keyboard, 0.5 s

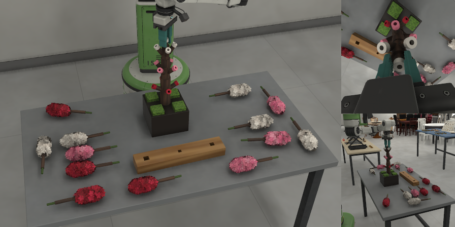R -12 903 1527, 0 100 0, 49 0 87, 24. Base. Camera 2005, 1 63 77, 100 -1 0

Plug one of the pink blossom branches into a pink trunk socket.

> r1 z16
